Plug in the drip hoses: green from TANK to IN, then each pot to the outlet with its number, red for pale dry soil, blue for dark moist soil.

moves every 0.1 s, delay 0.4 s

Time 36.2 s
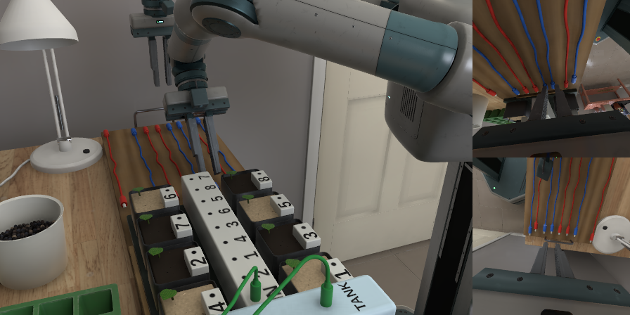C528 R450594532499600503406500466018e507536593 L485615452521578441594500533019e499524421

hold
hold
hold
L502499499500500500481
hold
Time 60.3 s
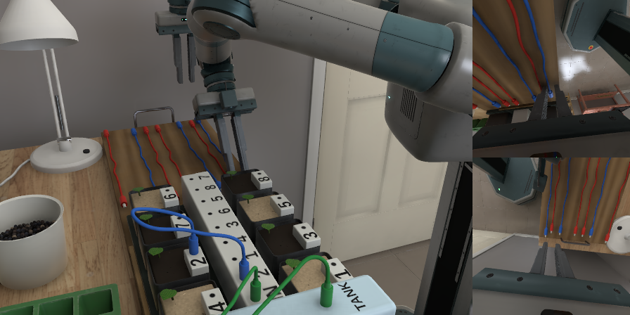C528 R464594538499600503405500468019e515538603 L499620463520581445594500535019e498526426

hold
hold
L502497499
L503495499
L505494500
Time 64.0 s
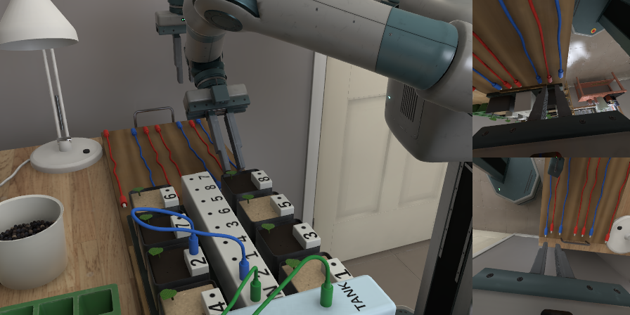C528 R464594538499600503405500468019e515538603 L497612451526571434593500536019e499522423

L501513499
L501509498
hold
hold
hold
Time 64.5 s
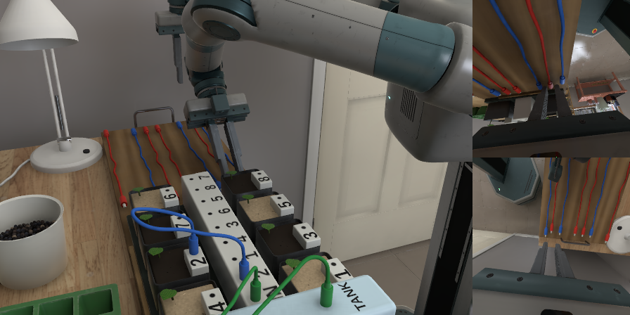C528 R464594538499600503405500468019e515538603 L497617451526570434593500536019e498526425

L501500499500500501481
hold
hold
L502500498501500500500
R502500498501500501500 L502500498502500500500
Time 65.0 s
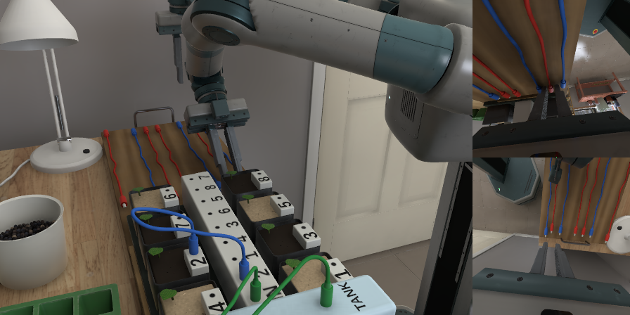C528 R464594538499600503405500468019e515538603 L497620451526570434593500536019e498528425

R502501497502500501500 L501498499504500501500
R503504496504500502500 L501497499507500503500
R503506495506500502500 L501494499511500504500
R503509494508500503500 L501493499515500505500
R503511493509500503500 L501493500518499506500
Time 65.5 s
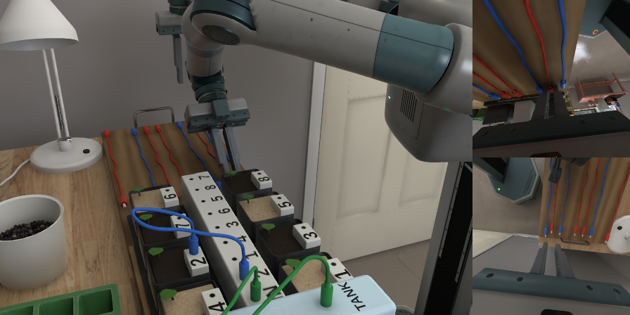C528 R464594538499600503405500468019e515538603 L497620451525571434593500536012e498527424

R504513492509500503500 L501494500520499507500
R504514491510500503500 L501496501521499508500
R504515491511500504500 L500496501521500508500
R505516490512500504500 L500496501521500508500
R505517490513500504500e483497474 L501496501521500508500e511495450
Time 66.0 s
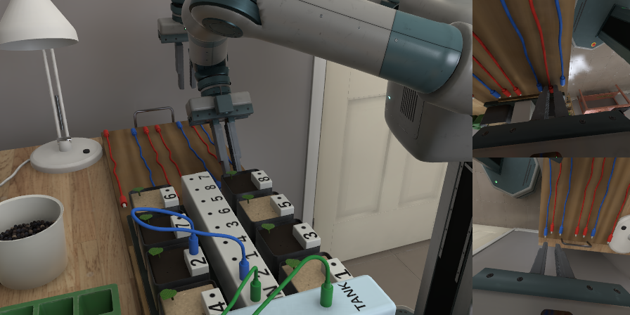C528 R465598536495599513405500468019e513537600 L497618451520583448593500536012e499522414

R505518489514500504500e482490469 L501497501521500508500e512497449
R505519488514500505500e482484465 L501497502520500507500
R505519488514500505500e482482461 L501497502517500506500
R505517490513500505500e484485463 L500497501513500504500
R504514492511500504500 L501498500508500503500
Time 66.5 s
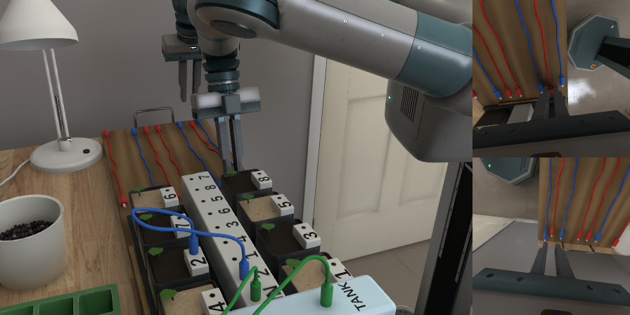C528 R466605532490595529405500468019e507537592 L497617451509596475593501536012e503518394

R503509495
R502505498504500501500
R502501500 L501499501
hold
hold
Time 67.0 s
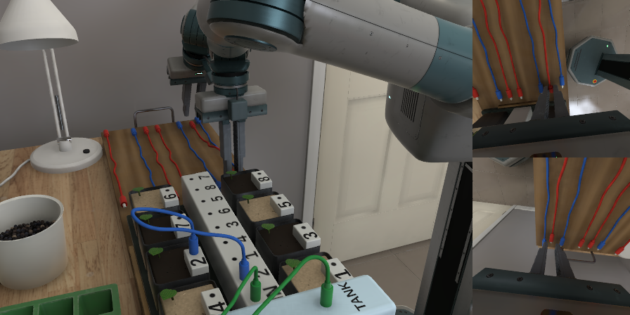C528 R468612528484588546405500468019e500531578 L496616452502600494593500536012e507518378

hold
R500504499
R500510498499501500500
R499515498
R499517499
R500516499
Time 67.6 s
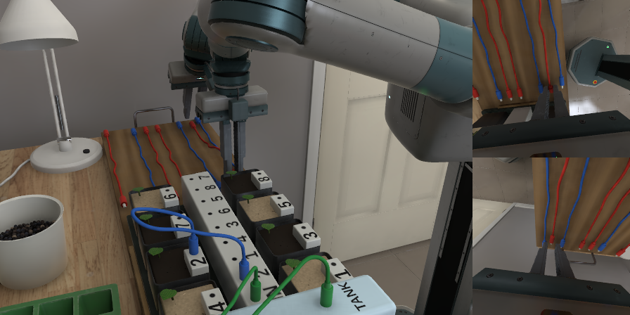C528 R468613528484586548405500468019e499531575 L496616452501600495593501536012e508518377

R501513499
R501508499
hold
hold
R501501500500500500481
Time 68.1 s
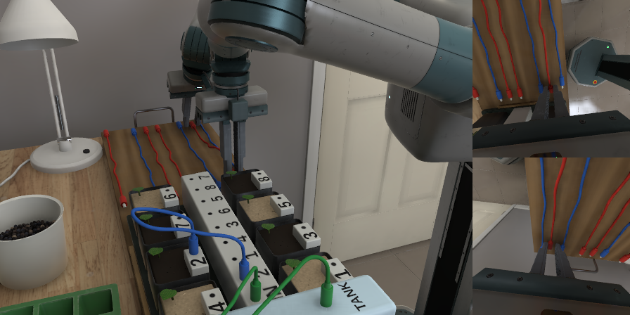C528 R468619528484587547405500469019e498535575 L496616452502600495593501536012e508518377

hold
R501501500
hold
R501500499 L501498500501500500500
R502494495498501500500 L501493500502499499500
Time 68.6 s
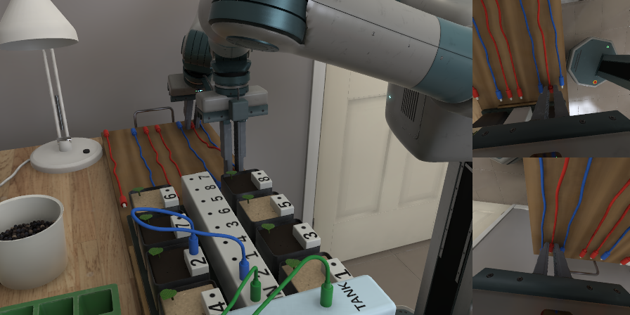C528 R468620527484587547405500468012e498536574 L497616452501600495593501536012e507518377

R503487489496502500500 L501486500505498498500
R505474481493503499500 L501476500508496497500
R507463473491504499500 L502467500511495496500
R509453465488505499500 L502459499513494495500
R510448459486506498500e504474492 L503454499515493494500
R510447454485506498500 L504453495517493494500
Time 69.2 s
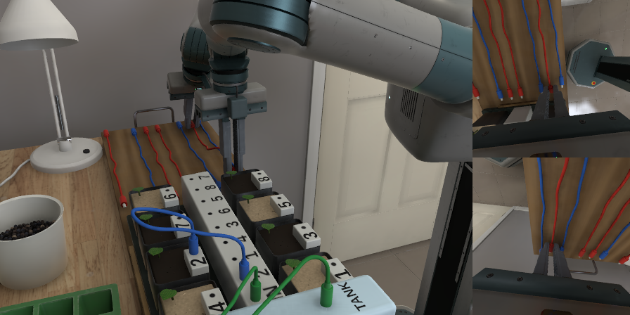C528 R468618526485588545405499470011e498536574 L496613452503600498593498538012e508518376

R511450449484506497500 L506455490518493495500e529504453
R512455443483505497500 L509460482518494496500
R513461437483504497500 L512466475519495498500
R514470433482502498500 L515473467519497500500
R515477430482501498500 L518479460518498501500
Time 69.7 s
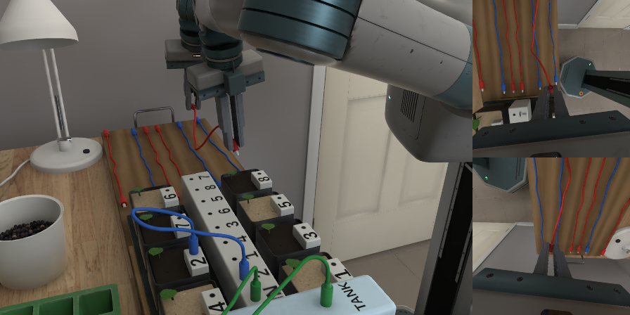C528 R471600510490595530403497477011e499526572 L497597452509598518588484544012e516518361

R515483428482500498500 L520485454518499503500
R515488427482500498500e491503471 L522489451517500504500
R514491427482500498500 L522492449515501505500
R515492427482499498500 L523493448514502506500
R515493427482499498500 L523494448512502507500
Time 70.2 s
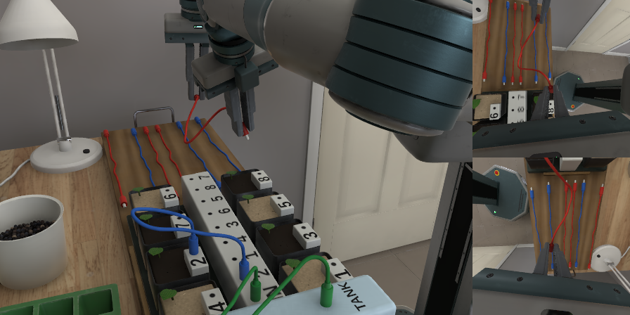C528 R477586484494600507402496482011e498521564 L502584439508590544586472543012e534524337

R514493427482500498500 L523495448510502508500
R514494427482500498500 L523495448508502508500
R514494427481501498500 L523495448506503509500
R515495427481501498500 L523496448504503510500
R514495428481501498500e494517465 L522496447502503511500
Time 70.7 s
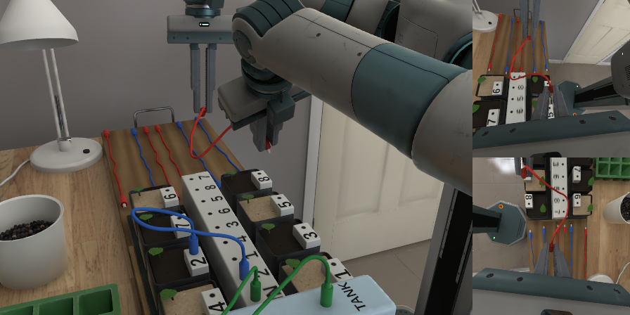C528 R483582453498598483402495483011e494523551 L511581418501579562589471535012e563540315

R515496427482501497500 L522496447501503511500
R515496427482502497500 L522496447500503511500
R515496427482502497500 L521498450500504510500
R514497427481503498500e499517474 L520500453500504510500e544521503
R514498428481503498500e499526461 L518504459500503509500
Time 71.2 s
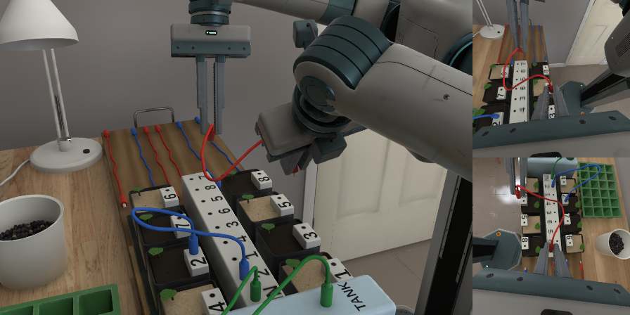C528 R488581423501591459401495485011e491529536 L520580396493573568593481530012e593552308

R514501429480503498500e500530462 L515509465500502508500
R513510435479503497500 L512518473500502506500
R511520444478503497500 L509526480500501504500
R508531461478503497500 L506530489
R506536476479503497500 L503531496499500501500
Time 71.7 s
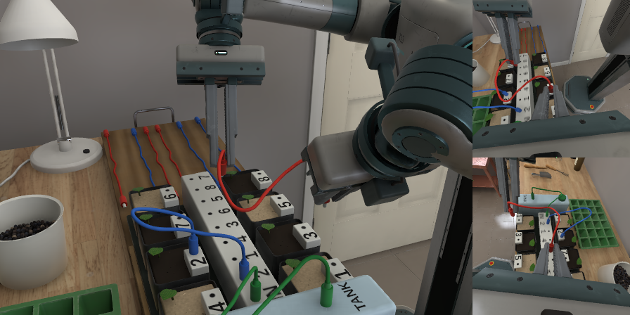C528 R494580393503578438401496490011e491536521 L529580376485571569596495526012e614560308

R505534489483502497500 L502526500
R504526496487502498500 L501520501
R503516498
L501505500
hold
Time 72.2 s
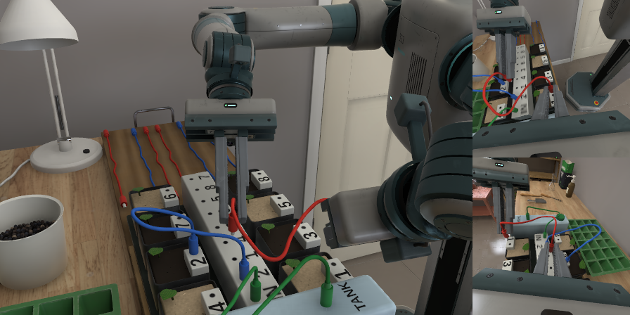C528 R498590373504557418400499495011e490555513 L531591369482570569597500525012e624565310

hold
R501499502 L501499502
hold
hold
hold
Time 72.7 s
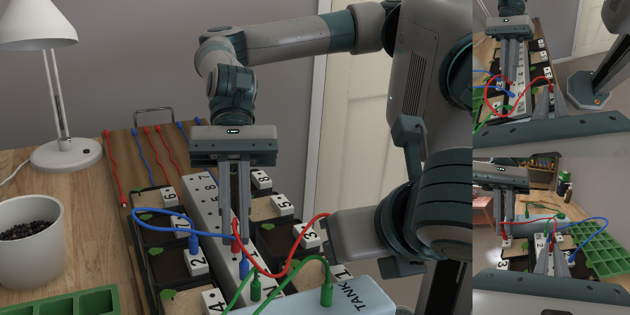C528 R499595372503550413400500496011e490567515 L531595369482571569597500525012e626565311

R501499503 L501499503
hold
R500499504
hold
R501498502 L501498502
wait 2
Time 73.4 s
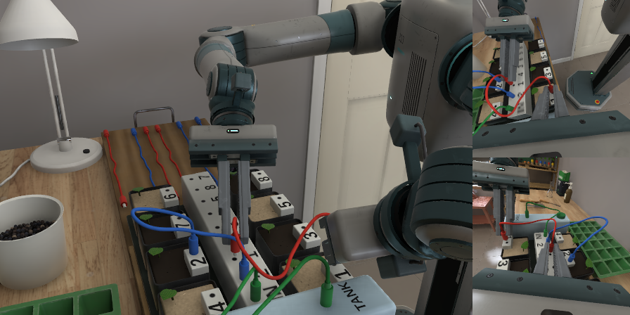C528 R499596372503550414400500496011e490567516 L531595369482571569597500525012e625565310

R501502500 L502501501
R501505500 L502504501
R501508500 L502506501
R501508500 L502506501
R501507501 L501506501
R501508501 L501506501
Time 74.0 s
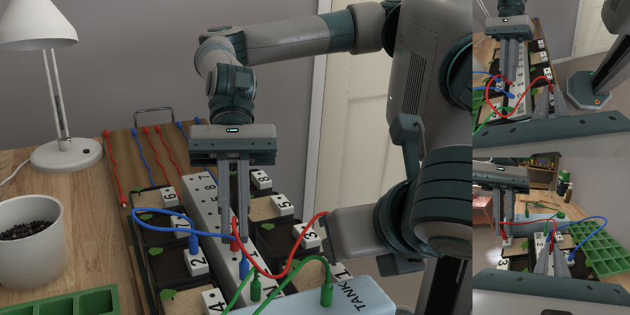C528 R499596373503550414400500496011e490567516 L531596370482571569597500525012e625565310

hold
hold
hold
hold
R501506501 L501504502
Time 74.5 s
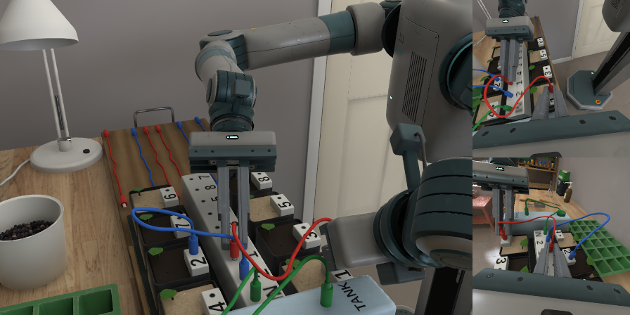C528 R498598373503549413400500496011e490570516 L531598369482570569597501525012e626565311

R501507501 L501506502
R501509501 L501508502
R501511500 L501509502
R501512500 L501510502
R501513500 L501508502
hold
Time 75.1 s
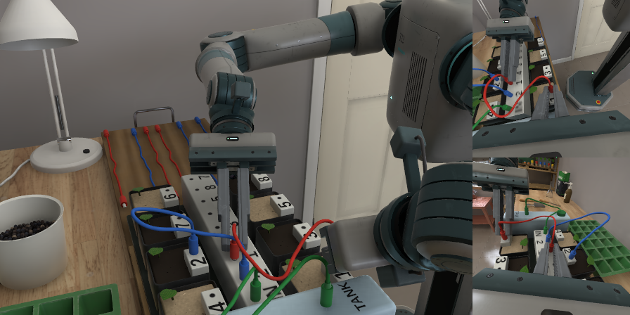C528 R499599373503549413400499496011e490571516 L531598369482570569597501525012e626565311

hold
R501506501 L501505502
R501503501 L501502502e496504500
R501501501 L501500502e498502499
R501499501 L501498502e498500499
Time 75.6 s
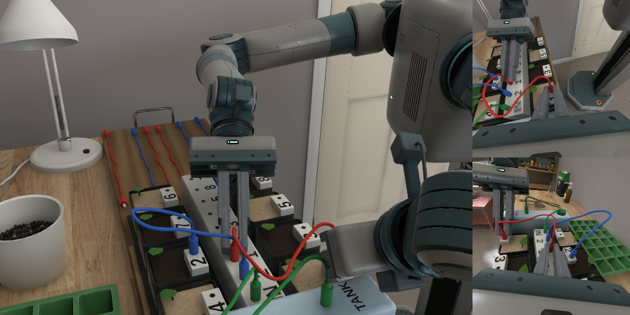C528 R498600373503548412400499496011e491572516 L531600369481570569597501525012e627565311

Le499498499
hold
hold
hold
hold
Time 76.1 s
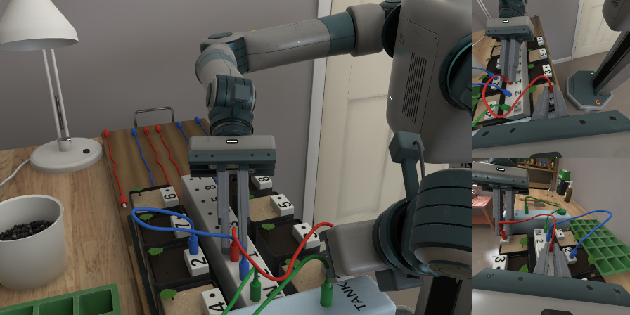C528 R498600373504550413400500496011e491571516 L531600369482570569597500525012e626566311

R501499501500500500510 L502498501500500500510
R501499501500500500507 L502498501500500500507
L501498501
L501499501
hold
hold
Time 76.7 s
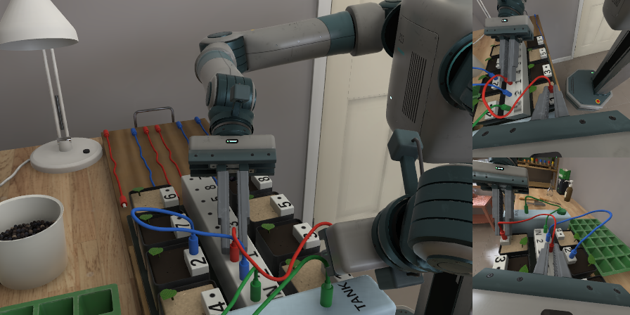C528 R498600373504550414400500496022e490571516 L531599369482571568597500525017e626565311

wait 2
R502493506 L502494498
R501485513 L503489494
R499475523e495481521 L504480489
R497469533501500500500 L504474487
R490470545503500500500 L502470488498500499500
